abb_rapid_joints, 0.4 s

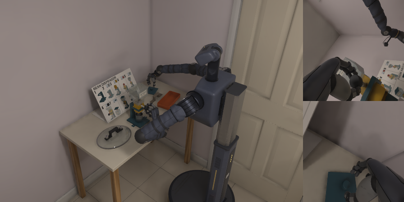R joints 72 24 -88 34 63 -41 37, 764 -314 70, -1 0 -100, 97 -23 -1, 49, tips 15 15 124, 23 79 126, 6 79 125, -10 40 66, -21 39 60. L joints 45 39 -107 103 -93 -85 94, 485 90 169, 100 -4 0, 2 50 -86, 26, tips 15 -25 124, 24 -67 125, 5 -66 125, -10 -43 56, -22 -42 51. Torso joints 730. Base. Camera -615 1427 1441, 51 -64 -57, -78 -62 0
T_ROB_R: MoveAbsJ [72.2,24.0,-88.4,34.4,63.3,-41.4,36.8], vmax, fine, tool0;
T_ROB_R: g_MoveTo 48.9;
T_ROB_R: Set_thumb [15.2,14.9,124.0];
T_ROB_R: Set_index [23.4,78.7,125.7];
T_ROB_R: Set_middle [6.1,78.9,125.0];
T_ROB_R: Set_ring [-9.7,40.3,66.0];
T_ROB_R: Set_little [-21.3,38.9,59.9];
T_ROB_L: MoveAbsJ [44.7,39.4,-107.5,102.8,-92.7,-84.8,94.4], vmax, fine, tool0;
T_ROB_L: g_MoveTo 26.5;
T_ROB_L: Set_thumb [14.8,-25.3,124.1];
T_ROB_L: Set_index [23.9,-67.2,125.2];
T_ROB_L: Set_middle [5.1,-66.2,124.9];
T_ROB_L: Set_ring [-9.9,-43.3,55.7];
T_ROB_L: Set_little [-21.9,-41.8,50.6];
Set_torso [729.8];
Set_base [0.0,0.0,0.0];

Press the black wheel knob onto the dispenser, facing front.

T_ROB_R: MoveAbsJ [72.2,24.0,-88.4,34.6,63.3,-41.4,36.9], vmax, fine, tool0;
T_ROB_R: g_MoveTo 48.7;
T_ROB_R: Set_thumb [15.4,14.8,124.0];
T_ROB_R: Set_index [23.5,78.9,125.8];
T_ROB_R: Set_middle [6.1,78.4,125.2];
T_ROB_R: Set_ring [-9.8,40.0,66.2];
T_ROB_R: Set_little [-20.6,39.0,59.9];
T_ROB_L: MoveAbsJ [44.8,39.4,-107.4,102.5,-92.6,-84.6,94.7], vmax, fine, tool0;
T_ROB_L: g_MoveTo 11.9;
T_ROB_L: Set_thumb [18.9,-60.2,110.1];
T_ROB_L: Set_index [21.2,-48.3,118.4];
T_ROB_L: Set_middle [5.5,-50.3,118.0];
T_ROB_L: Set_ring [-10.3,-42.9,55.7];
T_ROB_L: Set_little [-21.3,-41.1,51.1];
Set_base [0.1,0.0,0.0];
